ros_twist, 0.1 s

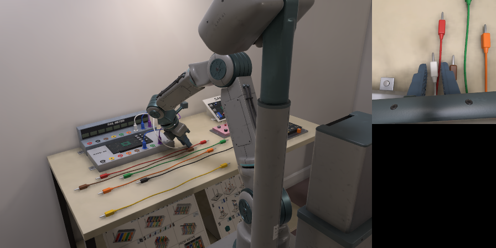R 545 -64 23, 6 -53 -84, -99 -13 1, 22. Base. Camera -393 517 570, 78 -49 -39, -55 -84 -5

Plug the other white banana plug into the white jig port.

twist: {linear: {x: 0.003, y: -0.002, z: -0.002}, angular: {x: 0.00, y: 0.00, z: 0.00}}
gripper: {position: 0.000}
cmd_vel: {linear: {x: 0.000, y: 0.000}, angular: {z: 0.00}}
